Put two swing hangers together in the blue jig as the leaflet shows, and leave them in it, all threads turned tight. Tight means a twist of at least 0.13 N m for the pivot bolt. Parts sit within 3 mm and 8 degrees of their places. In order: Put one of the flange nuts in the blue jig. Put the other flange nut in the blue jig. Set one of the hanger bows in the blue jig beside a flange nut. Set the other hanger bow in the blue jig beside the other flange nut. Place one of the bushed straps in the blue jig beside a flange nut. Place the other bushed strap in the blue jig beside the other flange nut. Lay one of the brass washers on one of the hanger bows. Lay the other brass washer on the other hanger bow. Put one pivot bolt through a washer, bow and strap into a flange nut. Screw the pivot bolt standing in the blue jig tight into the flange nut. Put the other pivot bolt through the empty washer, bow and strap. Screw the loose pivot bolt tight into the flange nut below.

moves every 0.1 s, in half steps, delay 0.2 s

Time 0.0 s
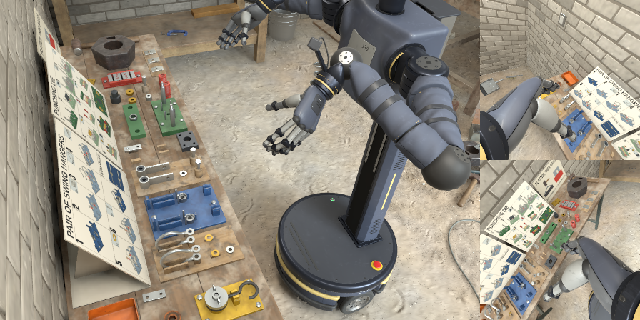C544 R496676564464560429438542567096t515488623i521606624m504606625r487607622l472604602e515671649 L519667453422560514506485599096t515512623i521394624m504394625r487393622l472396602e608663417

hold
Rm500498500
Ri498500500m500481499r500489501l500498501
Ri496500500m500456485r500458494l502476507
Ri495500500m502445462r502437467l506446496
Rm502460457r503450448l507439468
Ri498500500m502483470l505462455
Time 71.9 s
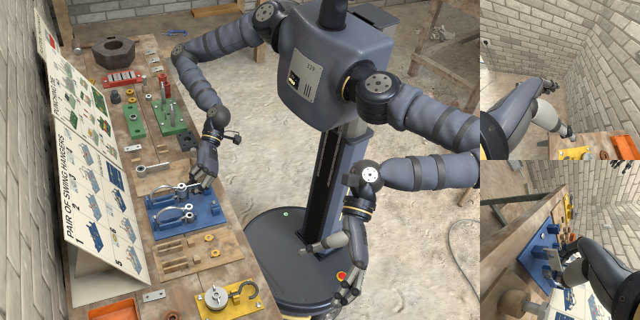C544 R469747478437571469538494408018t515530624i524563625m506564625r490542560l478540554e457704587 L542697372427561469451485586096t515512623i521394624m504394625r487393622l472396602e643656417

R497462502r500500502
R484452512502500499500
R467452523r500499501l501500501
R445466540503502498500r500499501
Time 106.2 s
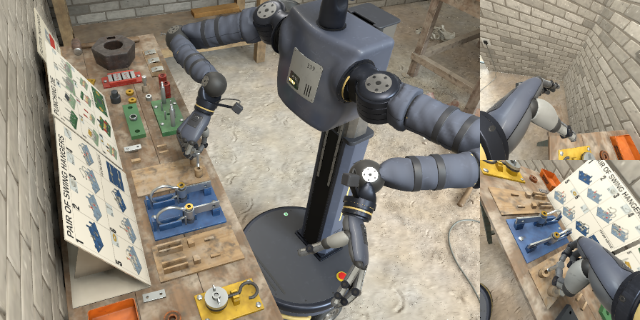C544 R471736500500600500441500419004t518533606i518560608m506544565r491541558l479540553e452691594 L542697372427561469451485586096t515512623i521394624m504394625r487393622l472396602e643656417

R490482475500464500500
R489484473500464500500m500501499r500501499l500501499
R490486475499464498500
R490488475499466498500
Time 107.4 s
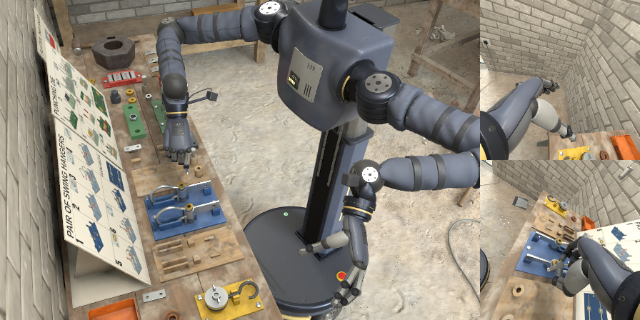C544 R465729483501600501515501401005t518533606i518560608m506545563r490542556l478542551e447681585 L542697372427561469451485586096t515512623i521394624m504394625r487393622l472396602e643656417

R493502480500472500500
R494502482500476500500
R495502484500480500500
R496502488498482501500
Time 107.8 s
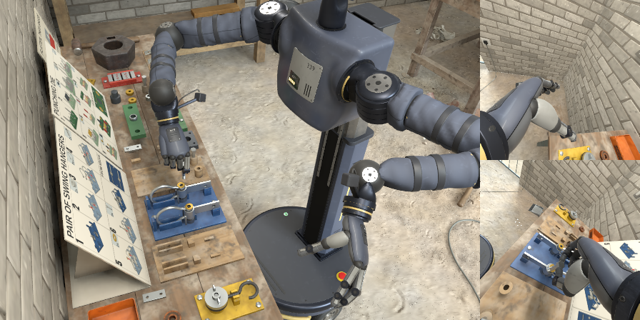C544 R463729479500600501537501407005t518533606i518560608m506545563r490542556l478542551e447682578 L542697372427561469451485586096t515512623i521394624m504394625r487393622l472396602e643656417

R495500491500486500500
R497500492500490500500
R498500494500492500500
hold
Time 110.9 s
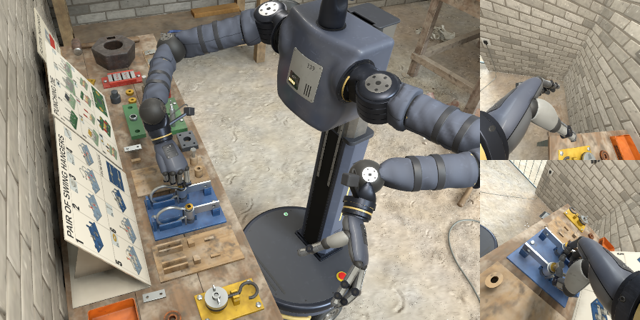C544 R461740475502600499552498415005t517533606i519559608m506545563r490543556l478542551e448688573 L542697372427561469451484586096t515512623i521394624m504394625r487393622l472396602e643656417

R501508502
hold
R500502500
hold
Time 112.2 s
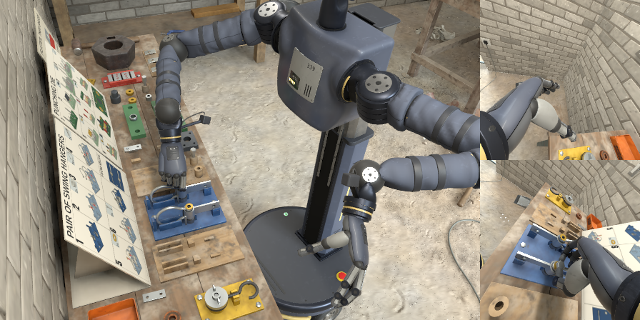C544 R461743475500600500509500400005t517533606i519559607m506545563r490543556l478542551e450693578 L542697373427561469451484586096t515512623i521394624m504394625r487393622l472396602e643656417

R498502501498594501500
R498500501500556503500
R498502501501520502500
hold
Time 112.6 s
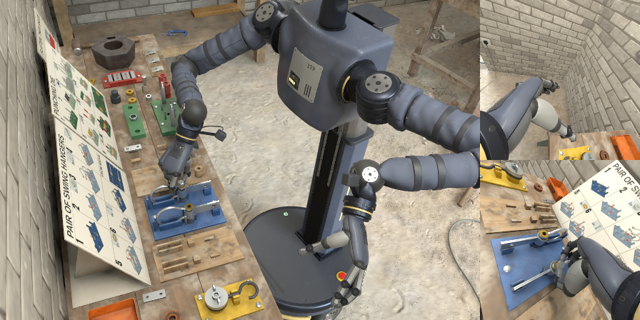C544 R461743476501600499442500418005t517533606i519559607m506545563r490543556l478542551e458709574 L542697373427561469451484586096t515512623i521394624m504394625r487393622l472396602e643656417

hold
R500502500503498500500t501503499i500495498
R500502500503494500500t500501500i500499500
R500500500500482500500t500499500i500501500
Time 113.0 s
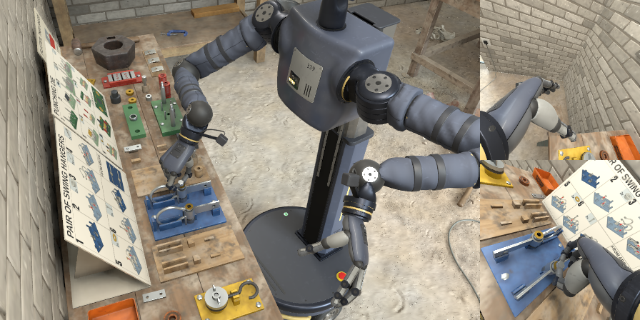C544 R461743476500600499435500424005t517533606i519559607m506545563r490543556l478542551e459710573 L542696373427561469451485586096t515512623i521394624m504394625r487393622l472396602e643656417

R500500500500464500500t500497501i500502500
R500502500500436500500t500496500i500503499
R499502498502410499500t500495500i500505500m500500501r500500501l500500501
R499498498499402498500i499506500m500499505r500498503l500498504e471444518
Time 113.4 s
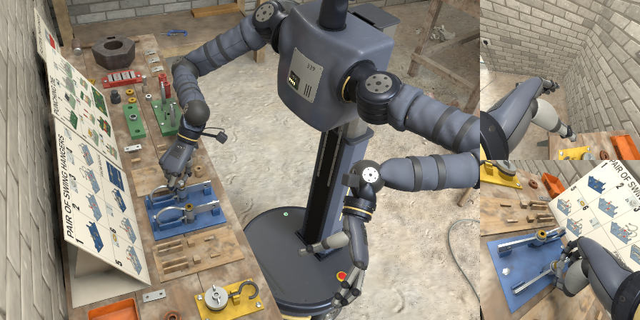C544 R461743476500600500447500415007t517531607i519561608m506545563r490543556l478542551e458708575 L542697372427561469451484586096t515512623i521394624m504394625r487393622l472396602e643656417

R499496498498404497500m500498507r500497504l500499503
R499496498499408498500i499501500m500498508r500498507l501498505
R502498496499408498500m500500506l501500503
R502498496499406498500m500500504r500500504l500500503
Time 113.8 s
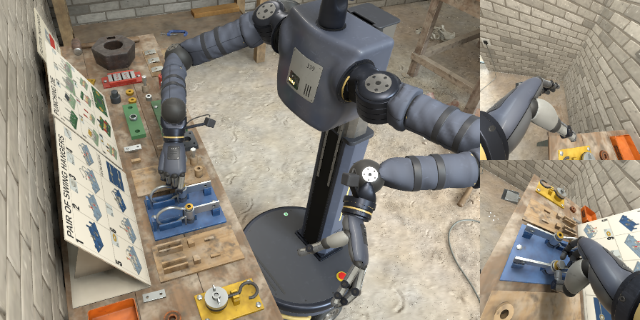C544 R461743476500600501511501401014t517526607i518568608m506544567r490541559l478540554e452698578 L542696373427561469451485586096t515512623i521394624m504394625r487393622l472396602e643656417

R502498499499400498500r500500502l500500502
R503498500500392500500m500500501r500500502
R503498498500388500500m500500501
R504498499502398499500l500500501e512470400
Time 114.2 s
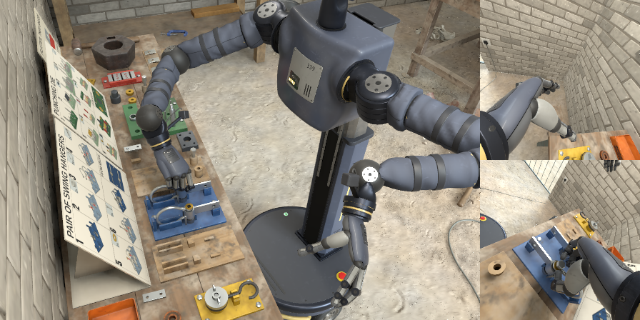C544 R461743475500600500573500431014t517526607i518567608m506543573r490540565l478540558e451696567 L542697373427561469451485586096t515512623i521394624m504394625r487393622l472396602e643656417

R503498500502440499500
R498498501501480502500
Rl501499501
R500500503500500500500
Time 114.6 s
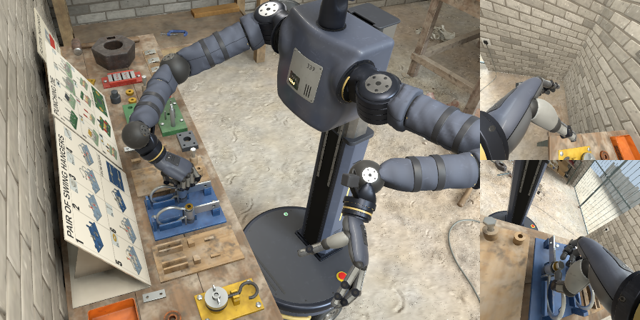C544 R462743475501600500600499491014t517526607i518567608m506543574r490540566l478540559e453691549 L542697372427561469451484586096t515512623i521394624m504394625r487393622l472396602e643656417

Rt500505500i500495500
hold
Ri500495500
R498500501500502500500i501495500
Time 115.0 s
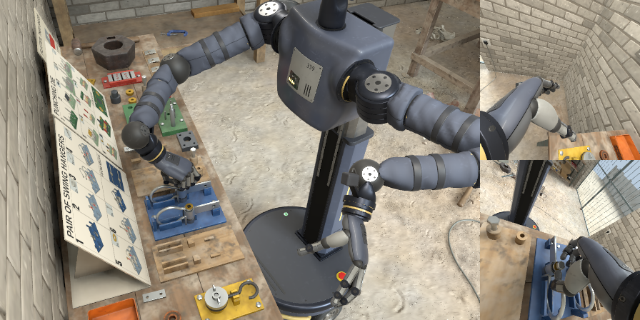C544 R462743475500600500600500492013t517527607i518566608m506543574r490540566l479539560e453691549 L542696373427561469451485586096t515512623i521394624m504394625r487393622l472396602e643656417

R498500501500506500500t500498500i500495500
R498500501500518500500t500497500i500497500
R500502500501536502500t501502498i501498498m500500499r500500499l500500499
R498502501501568502500t501506497i501496497m500500497r500500497l500500498e487510565
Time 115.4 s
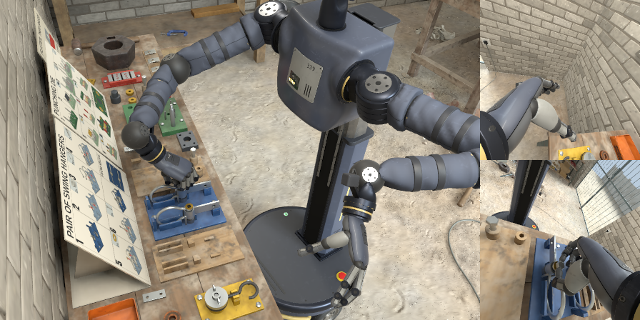C544 R462743475500600500600500491007t517530607i518560608m506543574r490540566l479539560e453692549 L542697372427561469451485586096t515512623i521394624m504394625r487393622l472396602e643656417

R497500502498594501500t501508497i501494496l501500497
R495500504497606500500m500500497r500500497
R497498502497606500500t500506498i501492497m500500497r500500497l501501497e493502589
R498498501498602501500t501506498m500500497r500500497
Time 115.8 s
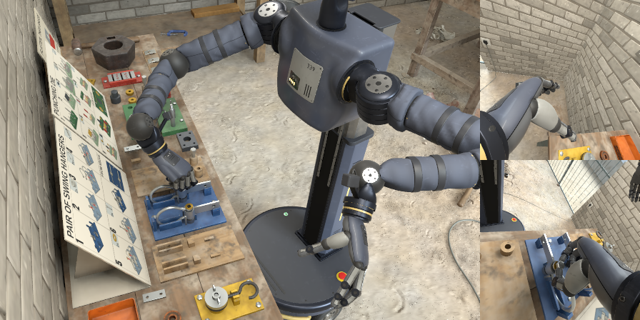C544 R461743475499600501585501447005t517532606i518559607m506543572r490540564l479539558e451694562 L542697372427561469451484586096t515512623i521394624m504394625r487393622l472396602e643656417

R500500500498596501500m500500497r500500497l500500498e510522553
R503500500497596500500t501506497m500500497r500500497l500500498e533568533
R501500502499602498500e553600510
R498500504500608500500m500500497r500501497l500501498e555592486
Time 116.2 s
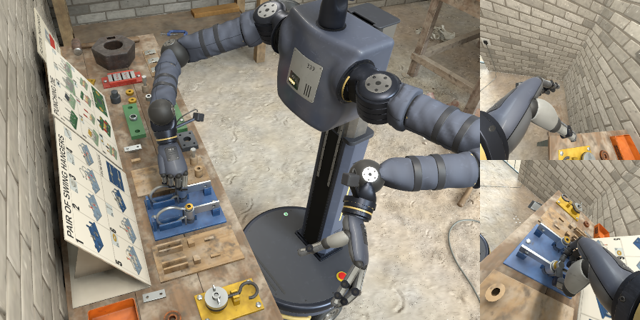C544 R461743475499600501526501404004t518532607i518559608m506543568r490540561l479540555e451696577 L542696372427561469451484586096t515512623i521394624m504394625r487393622l472396602e643656417

R498500504501610502500
R500500500500588503500
R502500499500544503500m500501498r499501499l500501499
R500500500501512502500
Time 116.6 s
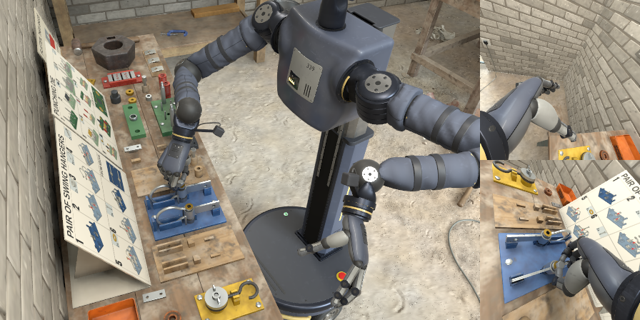C544 R461743476501600500452501412004t518532606i518559608m506543565r491541557l479540552e461713575 L542696373427561469451485586096t515512623i521394624m504394625r487393622l472396602e643656417

hold
Rt500506497m500501500r500502499l500501499
hold
Rt500505498
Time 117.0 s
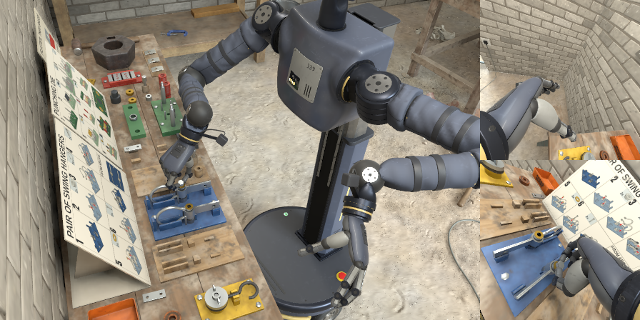C544 R461743476500600500435500424004t518532606i518559608m506544563r490541556l478541551e463716572 L542697373427561469451485586096t515512623i521394624m504394625r487393622l472396602e643656417

Rt500503498i501496498r500499500
R498500501500498500500t501500500i500500501m500499500l500499501
R498500501500486500500t500498500i500502500
R500500500500472500500t500497500i500502499
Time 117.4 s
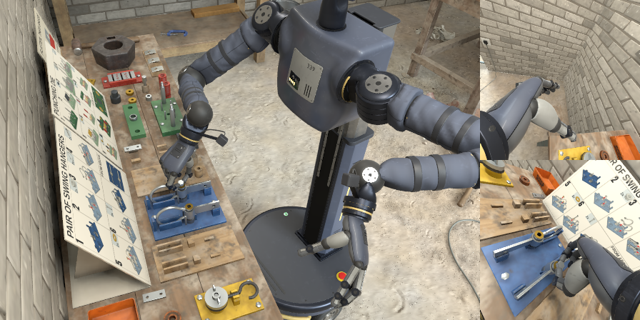C544 R461743476500600500435500424005t518532607i518559608m506545563r490543556l478542551e463716572 L542697372427561469451484586096t515512623i521394624m504394625r487393622l472396602e643656417

R500500500502446499500t500495501i500503499
R499500498502416499500t499494501i499506500m500500503r500499502l501500501
R499500498499400498500t499498500i499505500m500500506r500499506l501498503
R502500499499396498500m500499507r500499506l501498505e458430507
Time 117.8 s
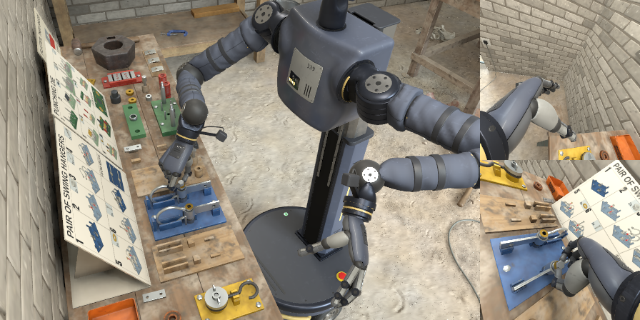C544 R461743476500600501454501411009t518529607i518562608m506544563r490542556l478541551e461713575 L542697372427561469451484586096t515512623i521394624m504394625r487393622l472396602e643656417

R502498499499398498500t500501499m500499507r500499503l500499503e457424487
R498496497499402498500m500500505r500500502l500500502
R500498497500402497500r500500502l500500502
R503500498500398497500m500500502r500500502
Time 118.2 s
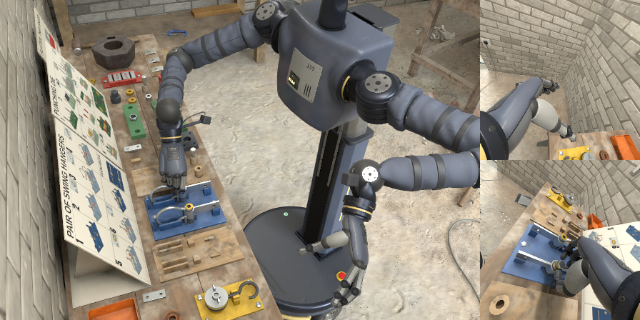C544 R461743476499600501526501404013t517527607i517567608m506543571r490540562l479539556e453700576 L542696373427561469451485586096t515512623i521394624m504394625r487393622l472396602e643656417

R504500499499392498500r500500502
R504500499499390498500r500500502l501500502
R503498500502400499500r500500502
R503498500502438499500
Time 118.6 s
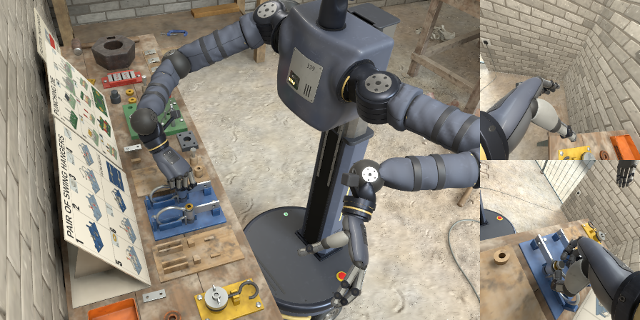C544 R461743475500600500585500448014t517527606i517567608m506543574r490540564l478539558e452697562 L542697373427561469451485586096t515512623i521394624m504394625r487393622l472396602e643656417

hold
R497500502501496502500
hold
R500500500
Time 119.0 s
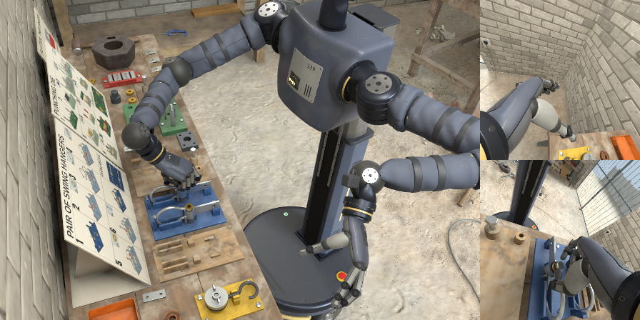C544 R462743475501600500600499492014t517527606i517567608m506543574r490540566l479539559e454694549 L542697372427561469451484586096t515512623i521394624m504394625r487393622l472396602e643656417

Rt500505500i500495500
R502500499500502500500
Ri500495500
R500500503500502500500i500495500
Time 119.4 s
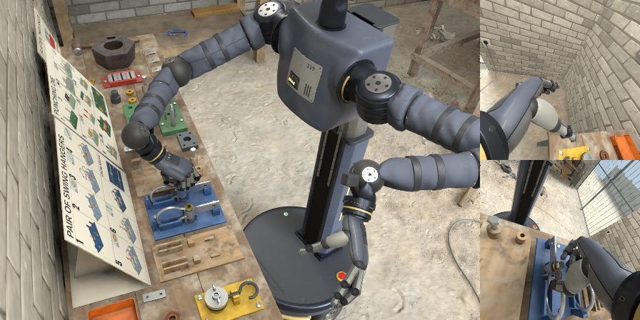C544 R462743475500600500600500493012t517528606i517566608m506543574r490540566l479539559e454694548 L542697372427561469451484586096t515512623i521394624m504394625r487393622l472396602e643656417

R501500502500506500500t500497500i501495500
R500500500500518500500t500496500i501495500e493498518
R497500500500534500500t501501499i501498499
R496500501498566501500t501506498i501497497m500500497r500500497l500500498
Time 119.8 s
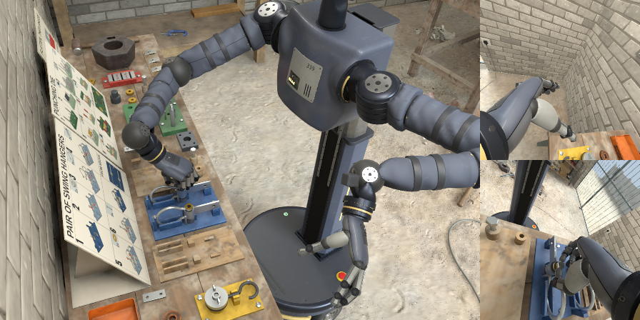C544 R462743475500600500600500490006t517530607i518560608m507543574r490540566l479539559e454694549 L542697373427561469451485586096t515512623i521394624m504394625r487393622l472396602e643656417

R497502502498596501500t501509497i501494496
R497500502500608500500m500500497r500500497l501500497
R497500502500608500500t501507498i501492497m500500497r500500497e494506588
R498500501498604501500m500500497r500500497l501501498e502510574
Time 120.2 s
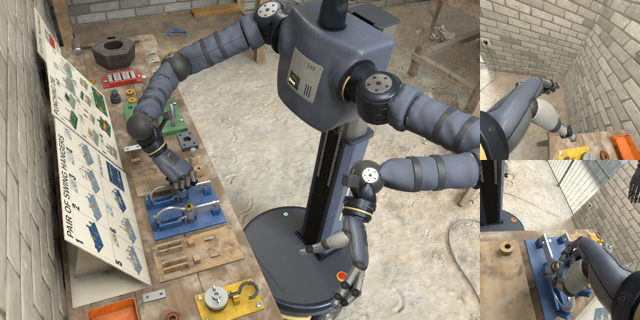C544 R461743475499600501585501447005t517532606i519559607m507543572r490540564l479539558e452696561 L542697372427561469451484586096t515512623i521394624m504394625r487393622l472396602e643656417

R501500502497602500500m500500497r500500497l500500498e524548555
R503500500497604500500i501492496m500500497r500500497l500500498e552590528
R500502503498610501500e564600501
R498502504500612503500m500500497r500501497l500501498
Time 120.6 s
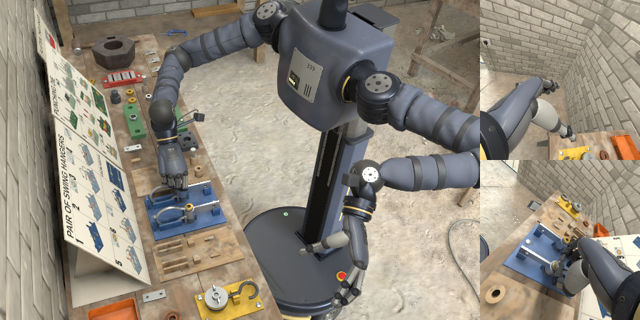C544 R461743475500600501524501403004t518532607i519559608m507543568r490540561l479540555e454701576 L542697372427561469451484586096t515512623i521394624m504394625r487393622l472396602e643656417

R500500503501610502500
R500500500501576502500
R500500500500534503500m500501498r499501499l500501499
hold
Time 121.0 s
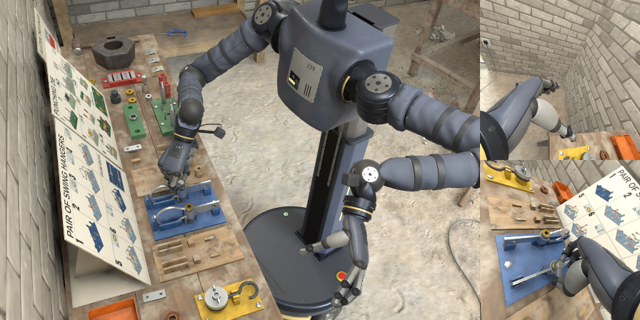C544 R461743476501600500447500415004t518532607i518559608m507543565r491541557l479540552e465718573 L542696373427561469451485586096t515512623i521394624m504394625r487393622l472396602e643656417

hold
Rt500506496m500501499r500501499l500501499
hold
Rt500505497i501494497
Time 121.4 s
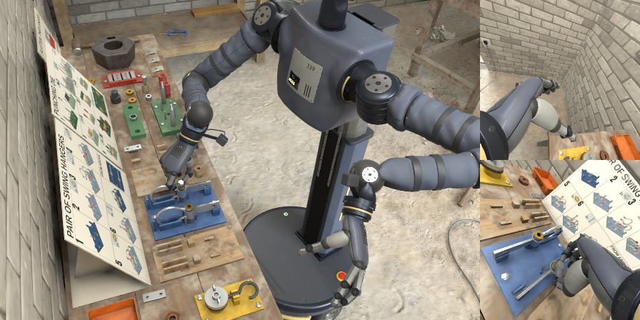C544 R461743476500600500435500424004t518532607i518559608m507544563r490542557l478541552e467720571 L542696373427561469451485586096t515512623i521394624m504394625r487393622l472396602e643656417

R500500500500498500500t500501499i500498499l500499500
R500500500502494499500t500499500i500501500m500499501r500499501l500499501
R500500500502482499500t500497501i500501500
R500500500500464500500t500496501i500502500
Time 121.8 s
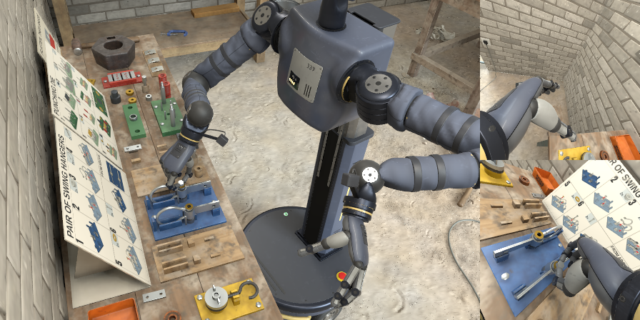C544 R461743476500600500435500424005t518533606i518560608m507545562r490542556l478542551e467720571 L542697372427561469451484586096t515512623i521394624m504394625r487393622l472396602e643656417

R499500498500432500500t500495502i500504500
R499502498502406499500t500496500i499506499m500499505r500499502l500500502
R500500500499394498500t500498499m500499507r500499506l500500503
R500498500499394498500m500499507l501499503
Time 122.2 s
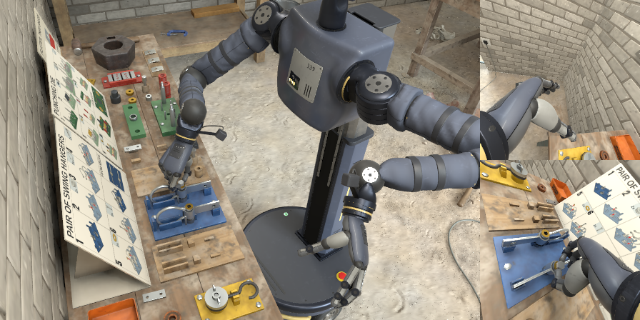C544 R461743475499600501460501408010t518528607i518563608m507544563r490541557l478541552e464716575 L542697372427561469451484586096t515512623i521394624m504394625r487393622l472396602e643656417

R499498498499394498500m500500506l502497504
R502498496500394497500r500500502l501498503
R503500498500392497500r500500502l501499503
R503500498500390497500r500500502l500500502
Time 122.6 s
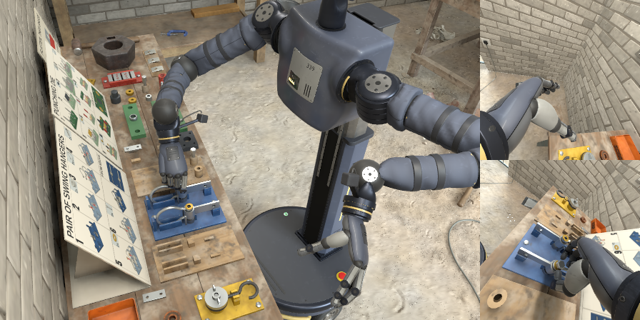C544 R461743475499600501535501407014t518526607i517568607m507543572r490540563l479540556e457707574 L542696373427561469451485586096t515512623i521394624m504394625r487393622l472396602e643656417

R503500500500390497500r500500502
R503498500499392498500
R503498500500426500500l500501501
R502498499503468500500
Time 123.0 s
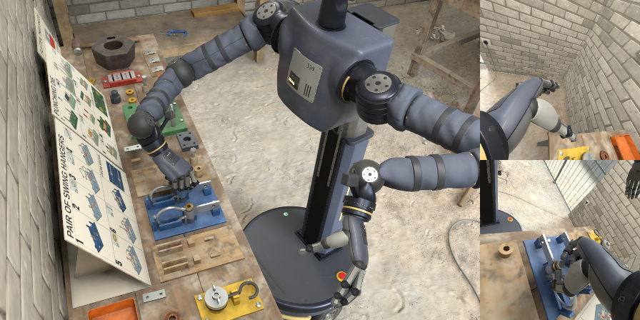C544 R461743475500600500592500460014t518526606i517568607m507543574r490540565l479539559e455701557 L542697372427561469451485586096t515512623i521394624m504394625r487393622l472396602e643656417

hold
R500500503500500500500
hold
hold
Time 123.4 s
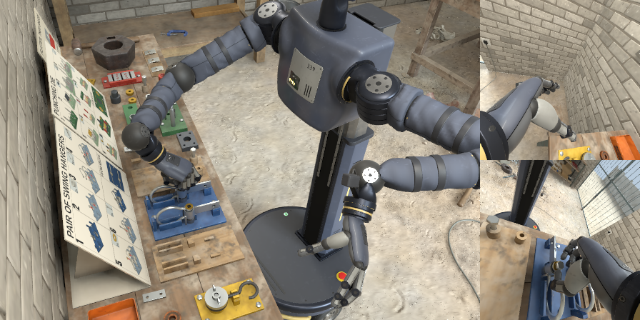C544 R462743475500600501600500493014t518526606i517568607m507543574r490540566l479539560e456698547 L542697372427561469451484586096t515512623i521394624m504394625r487393622l472396602e643656417

Rt500503500i500498500
R500500500501502502500t500505500i501495500
R500500500500504500500
R498500501500506500500t500503500i501495500
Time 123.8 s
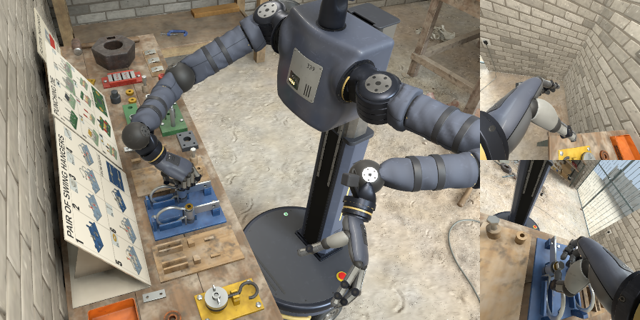C544 R462743475500600500600500493012t518528606i517567607m507543574r490540566l479539560e456698548 L542697372427561469451484586096t515512623i521394624m504394625r487393622l472396602e643656417

R498500501500516500500t500499500i500495500
R500500500500532500500t500496500
R500500500498564501500t500498500i499500500
R498500501498594501500t500503499i500498499l500500499
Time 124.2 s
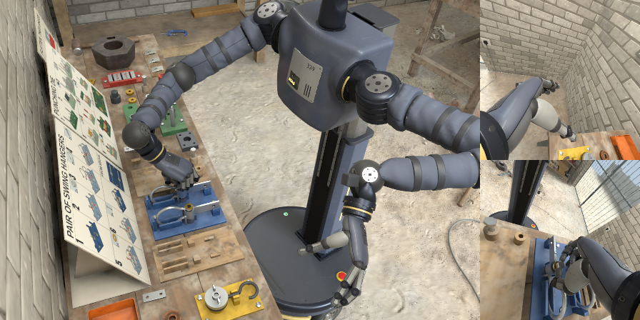C544 R462743475500600501599500487006t518531607i518561608m507543574r490540566l479539560e456699549 L542697372427561469451484586096t515512623i521394624m504394625r487393622l472396602e643656417

R495500504500608500500t501507497i501495497m500500497r500500497l500500497
R495500504500610500500t501508496i502493496
R498500501498608501500t500506497m500500497r500500497l501501497
R500500500497608500500t500506498i501492497m500500497r500500497l501501498e527540555
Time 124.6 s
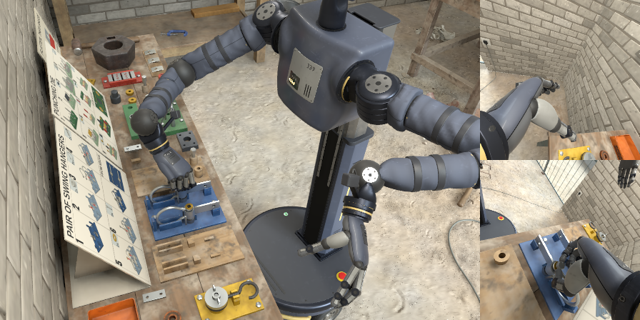C544 R461743475500600501573501432006t518531606i518560607m507543573r490540565l479539558e456705565 L542697373427561469451484586096t515512623i521394624m504394625r487393622l472396602e643656417

R498500501497608500500m500500497l501501498
R500500503498606501500m500500497r500500497l500500498e535548509
R500500503500608500500m500500497l500500498
R498500501500608500500m500500497r500501497l500500498
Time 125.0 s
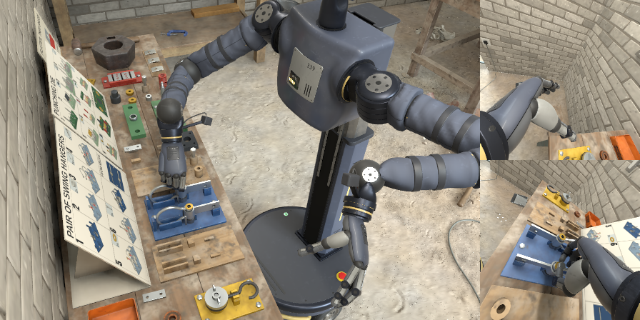C544 R461743475500600501503501400004t517532606i518559607m507543569r490540561l479540555e461712577 L542696372427561469451485586096t515512623i521394624m504394625r487393622l472396602e643656417

R498500501501576502500
R500500500501532502500m500501498r500501498l500501498
Ri501493497m500501498
Rt501502499i501496498r499501499
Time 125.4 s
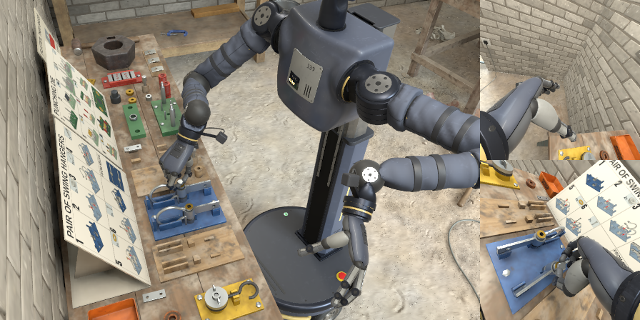C544 R461743476500600500438500422004t517533606i518559608m507543565r490541558l479541553e468721571 L542697372427561469451484586096t515512623i521394624m504394625r487393622l472396602e643657417

Rt500501499i500497498m500501499
Rt500500499i500498499m500500501r500501500
R500500500500496500500t499500500i500499500r501499500
R498500501500484500500t500498500i500501500
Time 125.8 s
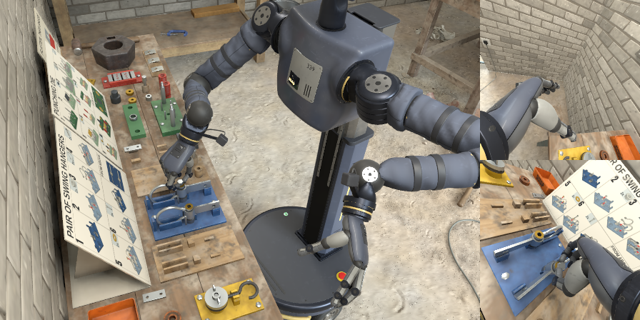C544 R461743476500600500435500424005t518532606i518560608m507544563r490542557l478542551e468721570 L542696373427561469451485586096t515512623i521394624m504394625r487393622l472396602e643657417

R498500501500470500500t500497500i500503500
R498502501500446500500t500495501i500504499
R499502498500424500500t499495500i499506499m500499504r500499502l500499503
R499500498500412500500t499497500i499504500m500500506r499501505
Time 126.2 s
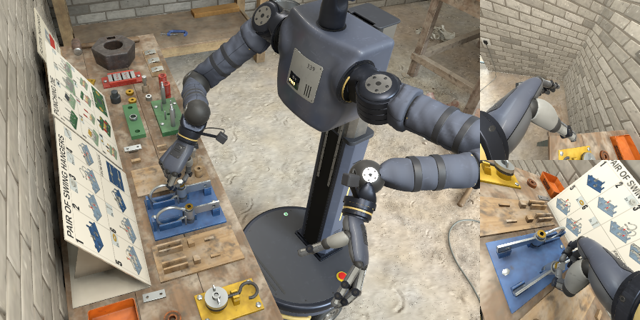C544 R461743476500600500445500417008t518530606i518562608m507544564r491541557l478541551e467720573 L542697372427561469451484586096t515512623i521394624m504394625r487393622l472396602e643657417

R502498499500408497500t500500499m500500506r499500505l501497504
R502498499500408497500t500501500m500500505l501499505
R500500497499408498500m500500504r500500502
R500500497499408498500r500500502
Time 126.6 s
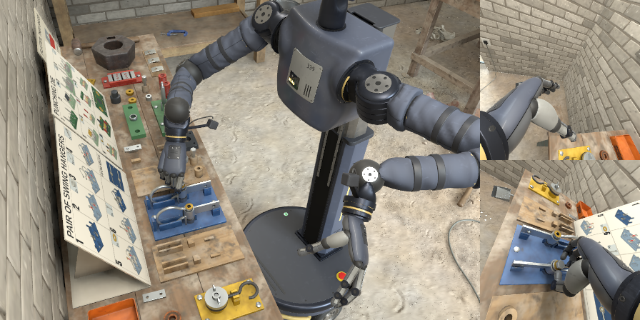C544 R461743476499600501502501400015t517526606i517567608m507544570r490541561l479540555e460712576 L542696373427561469451485586096t515512623i521394624m504394625r487393622l472396602e643657417

R502498499499410498500r500500502l500500502
R503498500502410499500r500500502
R503500500502410499500r500500502
R502500499499438498500
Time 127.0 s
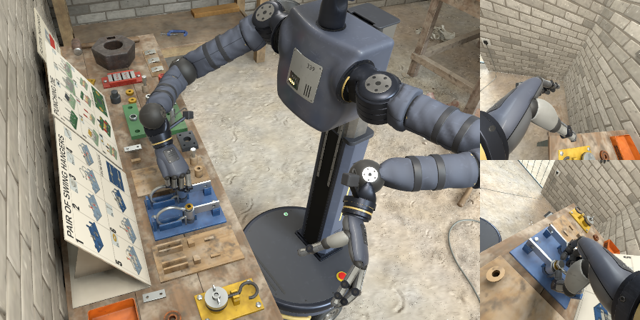C544 R461743475500600500564500423014t517527607i517567608m507544574r490541564l479539559e456706568 L542697372427561469451485586096t515512623i521394624m504394625r487393622l472396602e643657417

R502500499500474500500
hold
hold
hold
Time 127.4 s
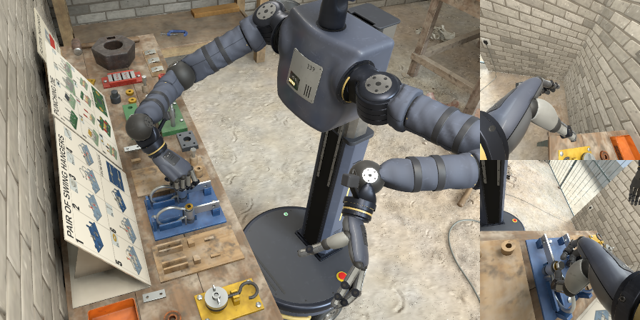C544 R462743475500600500591500459014t517527607i517567608m507544574r490541566l479539560e456703557 L542697372427561469451484586096t515512623i521394624m504394625r487393622l472396602e643657417

hold
R499500498500502500500t501505500i501495500
hold
R498500501500502500500t500504500i500495500
